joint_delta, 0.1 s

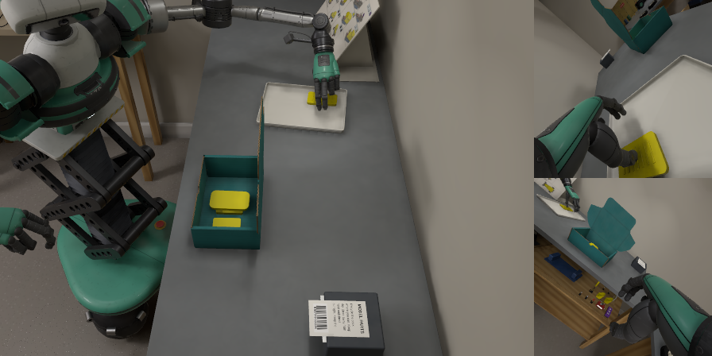R joints 90 124 -72 120 135 -56 -46, 361 -424 167, 20 15 -97, 80 54 25, 48, tips 15 15 124, 24 78 125, 6 78 125, -10 40 66, -22 39 59. L joints 78 61 -62 54 123 -72 -83, 607 423 36, 21 -12 -97, -43 88 -20, 67, tips 14 -6 124, 24 -87 125, 7 -88 125, -10 -40 66, -21 -39 60. Torso joints 203. Base. Camera 1050 -688 973, -34 59 -73, 87 49 -1

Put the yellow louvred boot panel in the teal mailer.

R500499503500499499503501t500500500m500500500r500500500l501500500 L498504491506511507497501t502501500i500500500m500500500r500500500l500500500 T499 B500500500
